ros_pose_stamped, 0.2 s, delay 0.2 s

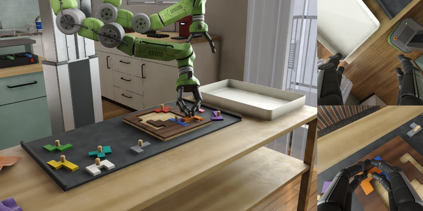R 613 -55 66, 40 -49 -78, -76 -65 2, 0, tips 18 -6 146, 18 7 146, -18 12 147, -18 -13 147. L 400 408 216, 9 -7 -99, -85 -52 -4, 126, tips 18 74 147, 18 -74 147, -18 -74 147, -18 74 147. Base. Camera 1186 -1064 484, -55 77 -32, 82 58 -2
right_pose: {position: {x: 0.6129, y: -0.0546, z: 0.0663}, orientation: {x: 0.857, y: -0.391, z: 0.300, w: 0.146}}
right_gripper: {position: 0.0000}
right_thumb: {thumb_x: 0.0184, thumb_y: -0.0056, thumb_z: 0.1462}
right_index: {index_x: 0.0184, index_y: 0.0074, index_z: 0.1461}
right_middle: {middle_x: -0.0184, middle_y: 0.0119, middle_z: 0.1472}
right_ring: {ring_x: -0.0184, ring_y: -0.0129, ring_z: 0.1469}
left_pose: {position: {x: 0.4005, y: 0.4085, z: 0.2157}, orientation: {x: 0.870, y: -0.489, z: 0.060, w: 0.009}}
left_gripper: {position: 0.1261}
left_thumb: {thumb_x: 0.0184, thumb_y: 0.0740, thumb_z: 0.1466}
left_index: {index_x: 0.0184, index_y: -0.0741, index_z: 0.1465}
left_middle: {middle_x: -0.0184, middle_y: -0.0741, middle_z: 0.1465}
left_ring: {ring_x: -0.0184, ring_y: 0.0741, ring_z: 0.1465}
base: {forward: 0.0000, left: 0.0000, turn_left: 0.000}

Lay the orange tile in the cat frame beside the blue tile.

right_pose: {position: {x: 0.6144, y: -0.0559, z: 0.0594}, orientation: {x: 0.866, y: -0.397, z: 0.275, w: 0.130}}
right_thumb: {thumb_x: 0.0184, thumb_y: -0.0032, thumb_z: 0.1453}
right_index: {index_x: 0.0184, index_y: 0.0042, index_z: 0.1451}
right_middle: {middle_x: -0.0184, middle_y: 0.0047, middle_z: 0.1447}
right_ring: {ring_x: -0.0184, ring_y: -0.0063, ring_z: 0.1444}
left_pose: {position: {x: 0.4005, y: 0.4086, z: 0.2156}, orientation: {x: 0.870, y: -0.489, z: 0.059, w: 0.009}}
base: {forward: -0.0001, left: -0.0001, turn_left: 0.000}
